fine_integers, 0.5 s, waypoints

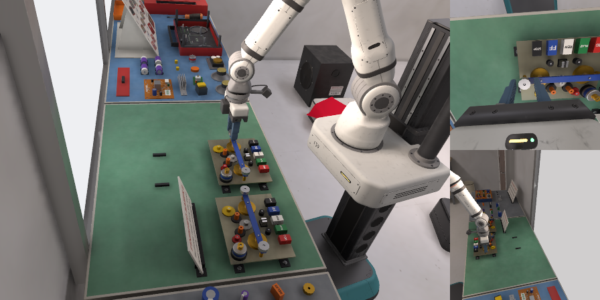R 426 -150 67, -1 0 -100, 16 99 0, 37. Base. Camera 852 659 730, -35 -69 -63, -92 37 10
42606,-15013,6717,-2439,-31265,-12,3714,0,0,0

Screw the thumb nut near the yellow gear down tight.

42646,-15000,6784,14134,-27954,-89,3713,-5,0,-1
